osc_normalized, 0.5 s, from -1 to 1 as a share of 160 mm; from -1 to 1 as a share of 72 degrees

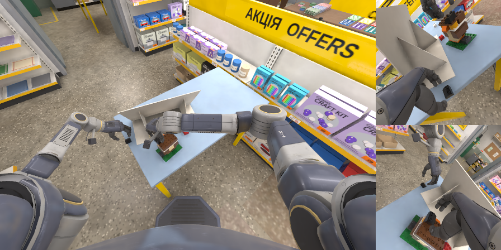R 425 150 931, 0 -1 -100, 63 78 0, 46, tips 15 16 125, 24 78 125, 6 77 126, -10 40 66, -21 40 59. L 487 376 822, 0 0 -100, -49 87 0, 46, tips 15 -16 124, 23 -78 125, 6 -77 125, -10 -40 66, -21 -39 60. Base. Head 0 56. Camera 105 3 1511, 56 0 -83, 0 -100 0

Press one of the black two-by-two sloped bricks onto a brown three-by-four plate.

[-0.003, 0.013, -0.001, 0.004, 0.003, 0.005, 0.03, 0.000, 0.000, 0.000, 0.000, 0.000, 0.000, 0.000, 0.000, 0.000, 0.000, 0.000, 0.000, 0.000, 0.000, 0.000, 0.000, 0.000, 0.000, 0.000, 0.000, 0.000, 0.03, 0.000, 0.000, 0.000, 0.000, 0.000, 0.000, 0.000, 0.000, 0.000, 0.000, 0.000, 0.000, 0.000, 0.000, 0.000, 0.000, 0.000, 0.000, 0.000, 0.000]
